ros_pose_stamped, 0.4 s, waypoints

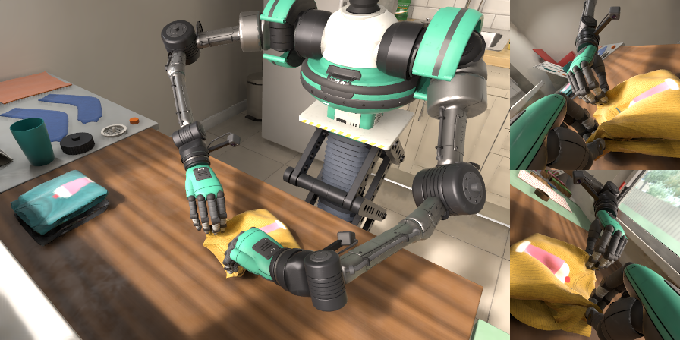R 513 -62 42, 20 34 -92, 47 79 39, 0, tips 17 45 121, 20 60 125, 5 60 125, -12 54 122, -28 56 110. L 553 57 46, -6 -42 -91, 11 90 -42, 0, tips 17 -44 122, 19 -60 126, 3 -56 125, -13 -51 122, -27 -52 109. Base. Camera 874 333 563, -64 -51 -58, -63 78 0
right_pose: {position: {x: 0.5128, y: -0.0616, z: 0.0416}, orientation: {x: 0.262, y: 0.944, z: 0.193, w: 0.053}}
right_gripper: {position: 0.0000}
right_thumb: {thumb_x: 0.0166, thumb_y: 0.0452, thumb_z: 0.1208}
right_index: {index_x: 0.0199, index_y: 0.0600, index_z: 0.1254}
right_middle: {middle_x: 0.0046, middle_y: 0.0599, middle_z: 0.1253}
right_ring: {ring_x: -0.0123, ring_y: 0.0537, ring_z: 0.1218}
right_little: {little_x: -0.0278, little_y: 0.0557, little_z: 0.1095}
left_pose: {position: {x: 0.5532, y: 0.0567, z: 0.0464}, orientation: {x: -0.060, y: -0.974, z: 0.217, w: 0.017}}
left_gripper: {position: 0.0000}
left_thumb: {thumb_x: 0.0166, thumb_y: -0.0442, thumb_z: 0.1219}
left_index: {index_x: 0.0193, index_y: -0.0596, index_z: 0.1264}
left_middle: {middle_x: 0.0032, middle_y: -0.0562, middle_z: 0.1250}
left_ring: {ring_x: -0.0129, ring_y: -0.0508, ring_z: 0.1219}
left_little: {little_x: -0.0272, little_y: -0.0523, little_z: 0.1095}
base: {forward: 0.0000, left: 0.0000, turn_left: 0.000}

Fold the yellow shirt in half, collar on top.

right_pose: {position: {x: 0.5126, y: -0.0642, z: 0.0312}, orientation: {x: 0.264, y: 0.953, z: 0.140, w: 0.041}}
right_thumb: {thumb_x: 0.0166, thumb_y: 0.0507, thumb_z: 0.1184}
right_index: {index_x: 0.0203, index_y: 0.0505, index_z: 0.1219}
right_middle: {middle_x: 0.0046, middle_y: 0.0549, middle_z: 0.1233}
right_ring: {ring_x: -0.0123, ring_y: 0.0567, ring_z: 0.1218}
right_little: {little_x: -0.0278, little_y: 0.0587, little_z: 0.1095}
left_pose: {position: {x: 0.5535, y: 0.0570, z: 0.0463}, orientation: {x: -0.060, y: -0.975, z: 0.212, w: 0.016}}
left_thumb: {thumb_x: 0.0191, thumb_y: -0.0659, thumb_z: 0.1106}
left_index: {index_x: 0.0196, index_y: -0.0391, index_z: 0.1182}
left_middle: {middle_x: 0.0041, middle_y: -0.0488, middle_z: 0.1214}
left_ring: {ring_x: -0.0129, ring_y: -0.0524, ring_z: 0.1218}
left_little: {little_x: -0.0271, little_y: -0.0523, little_z: 0.1095}
base: {forward: -0.0001, left: 0.0003, turn_left: 0.001}
